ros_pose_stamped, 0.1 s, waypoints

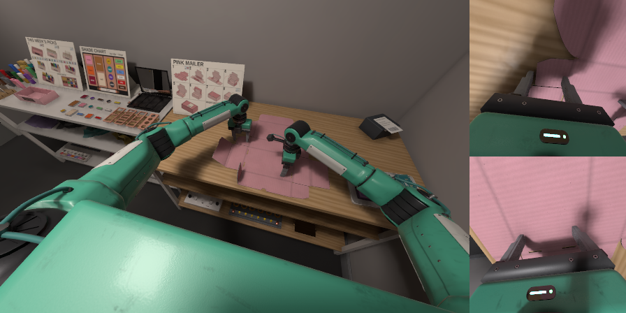R 612 -84 15, 0 0 -100, 100 1 0, 99. L 720 150 21, 0 -9 -100, -1 -100 9, 59. Base. Camera 125 21 638, 60 16 -78, 27 -96 0
right_pose: {position: {x: 0.6116, y: -0.0842, z: 0.0147}, orientation: {x: -0.703, y: -0.711, z: 0.000, w: 0.000}}
right_gripper: {position: 0.0987}
left_pose: {position: {x: 0.7200, y: 0.1496, z: 0.0205}, orientation: {x: 0.999, y: -0.004, z: 0.002, w: 0.043}}
left_gripper: {position: 0.0595}
base: {forward: 0.0000, left: 0.0000, turn_left: 0.000}

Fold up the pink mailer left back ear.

right_pose: {position: {x: 0.6116, y: -0.0843, z: -0.0013}, orientation: {x: -0.708, y: -0.706, z: -0.001, w: 0.000}}
right_gripper: {position: 0.0990}
left_pose: {position: {x: 0.7208, y: 0.1394, z: 0.0165}, orientation: {x: 0.999, y: -0.003, z: 0.002, w: 0.044}}
base: {forward: 0.0001, left: 0.0005, turn_left: 0.000}
